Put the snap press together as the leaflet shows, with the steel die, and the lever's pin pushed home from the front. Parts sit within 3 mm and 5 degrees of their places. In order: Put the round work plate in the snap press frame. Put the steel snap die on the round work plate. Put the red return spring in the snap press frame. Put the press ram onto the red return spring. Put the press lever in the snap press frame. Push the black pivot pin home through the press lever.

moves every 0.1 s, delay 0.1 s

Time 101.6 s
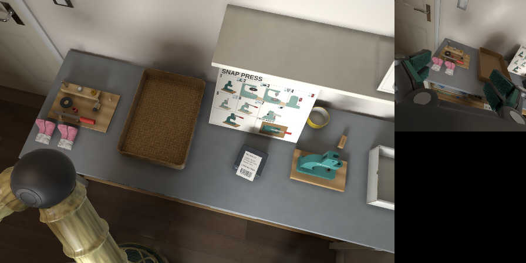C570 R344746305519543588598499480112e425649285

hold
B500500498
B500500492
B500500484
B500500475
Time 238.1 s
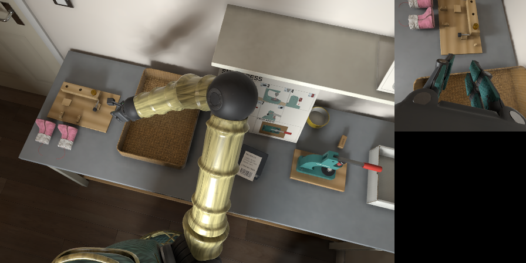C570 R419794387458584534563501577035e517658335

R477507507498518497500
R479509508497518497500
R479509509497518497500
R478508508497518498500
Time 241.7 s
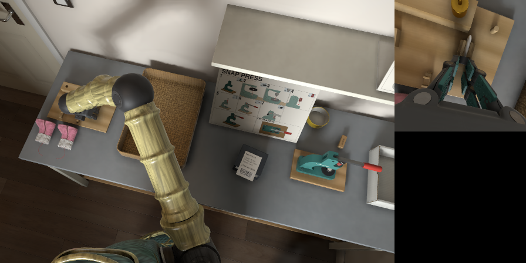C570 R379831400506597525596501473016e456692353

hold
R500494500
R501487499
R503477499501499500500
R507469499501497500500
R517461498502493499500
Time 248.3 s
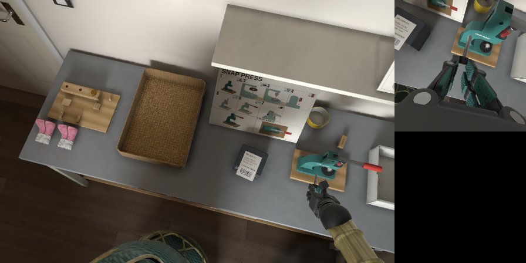C570 R611787301511586549598500478016e610669173

R502500501499500500500
R506500502497501501500
R514501503493501501500
R522501504490502502500
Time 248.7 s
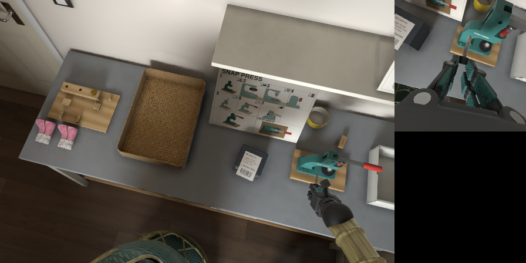C570 R615787301510590543597500478016e611670175

R530502508487503503500
R534502512486503503500
R528501517489502502500
R518500521494501501500
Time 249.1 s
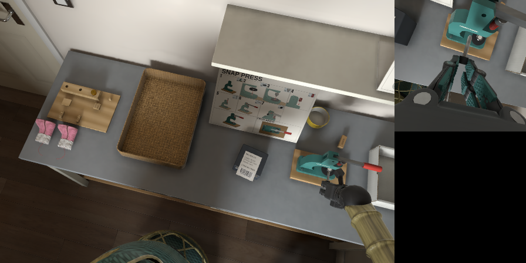C570 R627788306507596527597501474016e615675185

R510499519
R504500513
R501499507
R499500502500500500500
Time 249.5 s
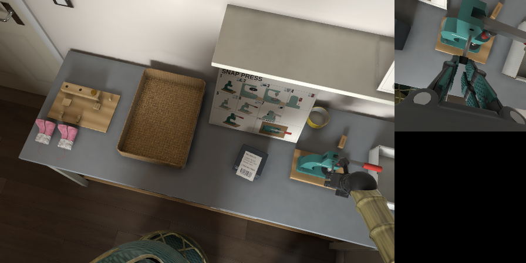C570 R630788312507596526597500474016e616676191

hold
hold
R500499500
hold
R501499499
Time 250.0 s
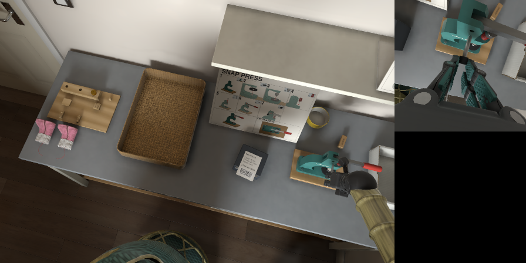C570 R630788312506597525597500474016e616676191

R501499498
hold
hold
hold
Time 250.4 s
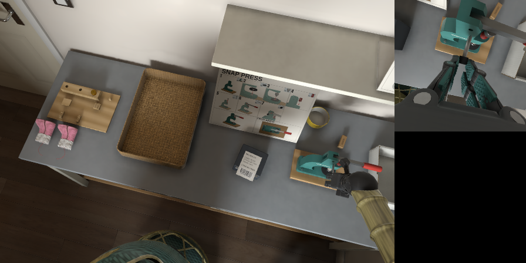C570 R630788311506596525597500474016e616676191

R499500502
R499499503
R499499504
R499499504499499500500
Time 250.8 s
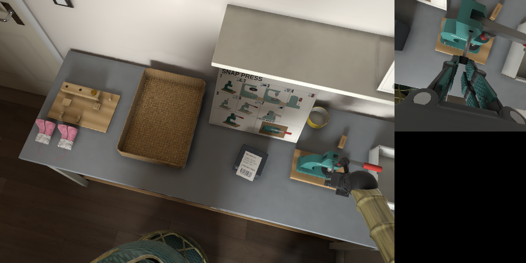C570 R630788312506597525597501474016e616676192

R499499503
hold
hold
hold
R499499501
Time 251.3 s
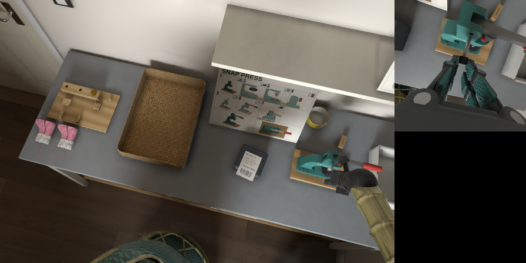C570 R630788313506597525597500475016e616676193

hold
R498500502
R499500501
hold
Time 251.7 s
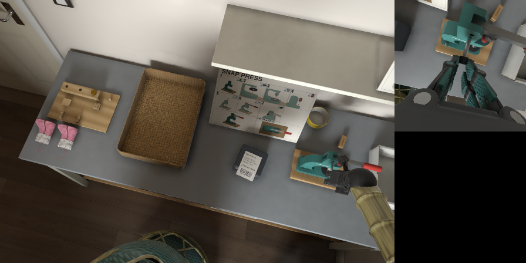C570 R630788314506597524597500475016e616676193

hold
hold
R500499501
R501499503501500500500
R501499505
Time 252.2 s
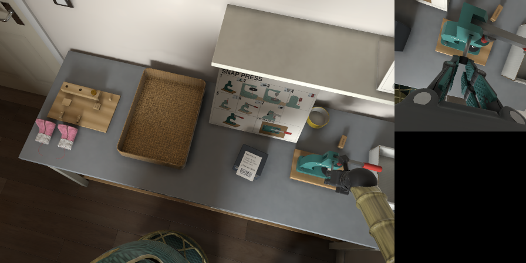C570 R630787314506597525597501475016e616676193

R501500505
hold
hold
R499499500
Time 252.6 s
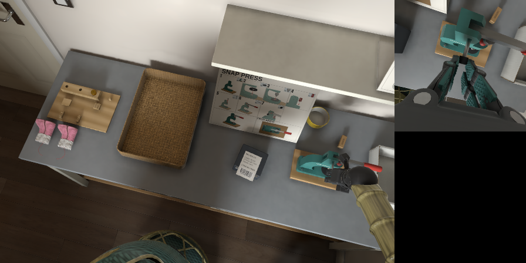C570 R631788315506597525597501475016e616677194

R499499501
R499499502
R500499506
R501499511
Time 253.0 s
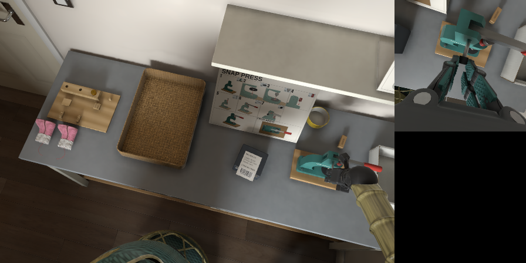C570 R631787316506597525597501474016e616677195

R503500516e498499516
R504500517e498500516
R503499514500500499500e500502513
R502499509e500502508
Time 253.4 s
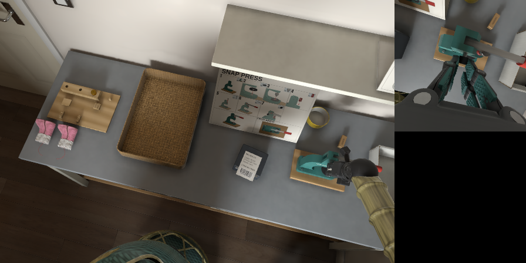C570 R632788323506597525597500474016e616677202

Re500501504
R500500501
R499500502
hold
R499500502500499500515
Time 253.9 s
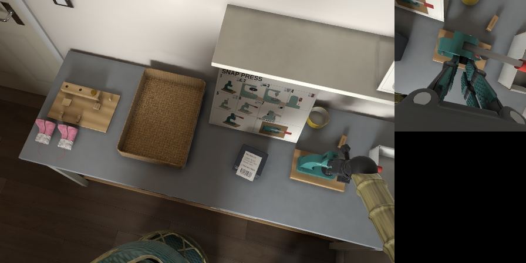C570 R633787323507597525597500474016e616677203

hold
hold
hold
R501500500
